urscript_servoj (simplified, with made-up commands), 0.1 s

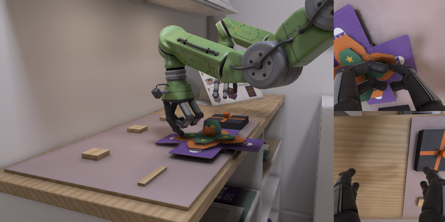R joints 28 -20 74 54 127 139 9, 437 -388 958, 0 0 -100, 0 100 0, 126, tips 19 -82 142, 18 81 142, -18 81 142, -18 -81 142. L joints -23 -3 41 68 123 146 -57, 454 31 900, -9 1 -100, 92 -37 -8, 0, tips 0 -1 146, 18 -11 109, -18 -11 108, -18 11 108. Torso joints 786. Base. Camera 111 828 1124, 43 -88 -18, -90 -43 -2
right: servoj([0.4902, -0.3453, 1.2961, 0.9488, 2.2125, 2.4278, 0.1500])
right: rq_move(0)
right: set_thumb([0.019, -0.082, 0.142])
right: set_index([0.018, 0.081, 0.142])
right: set_middle([-0.018, 0.081, 0.142])
right: set_ring([-0.018, -0.081, 0.142])
left: servoj([-0.4028, -0.0458, 0.7224, 1.1920, 2.1529, 2.5433, -0.9886])
left: rq_move(255)
left: set_thumb([0.000, -0.001, 0.146])
left: set_index([0.018, -0.011, 0.109])
left: set_middle([-0.018, -0.011, 0.108])
left: set_ring([-0.018, 0.011, 0.108])
set_torso([0.786])
set_base([0.000, 0.000, 0.0000])

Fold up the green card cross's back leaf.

right: servoj([0.4899, -0.3446, 1.2961, 0.9480, 2.2122, 2.4281, 0.1501])
right: rq_move(1)
right: set_middle([-0.018, 0.082, 0.142])
right: set_ring([-0.018, -0.082, 0.142])
left: servoj([-0.4071, -0.0705, 0.7313, 1.2104, 2.1500, 2.5472, -0.9904])
left: set_thumb([0.000, -0.001, 0.147])
left: set_middle([-0.018, -0.012, 0.108])
set_base([0.000, 0.000, 0.0001])
